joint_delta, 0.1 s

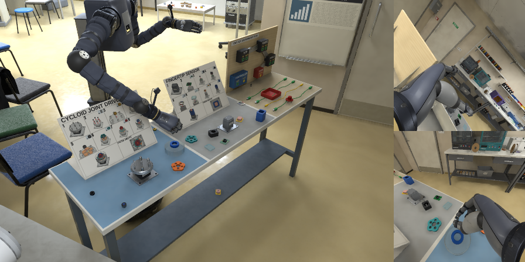R joints -20 80 -22 94 3 2 120, 449 -460 154, 26 53 -81, 90 -44 1, 1, tips 16 35 124, 16 59 125, 7 44 70, -10 41 62, -21 40 56. L joints -10 32 8 138 58 -36 70, 462 167 464, 35 -93 -7, -94 -35 -6, 96, tips 15 12 123, 21 -106 124, 4 -106 125, -13 -107 122, -28 -104 102. Torso joints 936. Base. Camera 625 -1694 963, -5 83 -56, 100 7 1

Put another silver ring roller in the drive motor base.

R315488677487511542472499t500504499i501498499m500500500r500500500l500500500 L501500499499500500500500 B500500500
